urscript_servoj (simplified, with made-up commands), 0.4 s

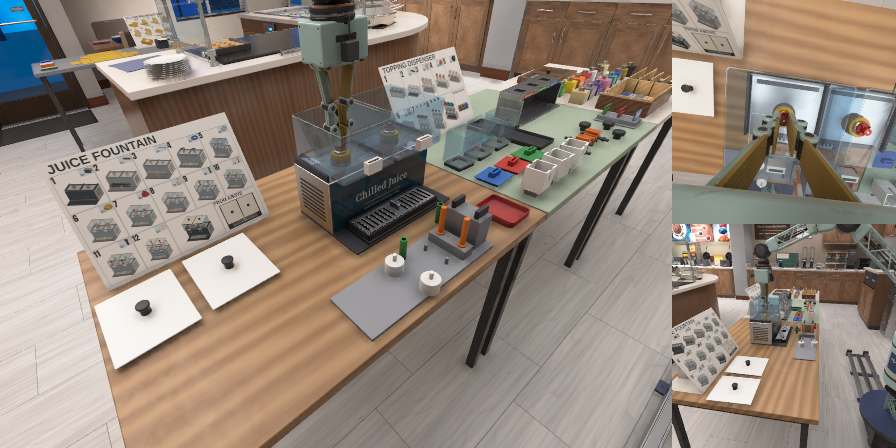R joints 26 45 68 0 67 -1, 877 -417 234, 0 0 -100, -42 -91 0, 13. Torso joints 23. Base. Camera 518 269 558, 39 -69 -61, -89 -45 -6
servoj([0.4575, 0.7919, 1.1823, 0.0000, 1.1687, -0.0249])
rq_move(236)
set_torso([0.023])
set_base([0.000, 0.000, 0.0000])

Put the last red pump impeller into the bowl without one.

servoj([0.4575, 0.7932, 1.1877, 0.0000, 1.1607, -0.0249])
rq_move(245)
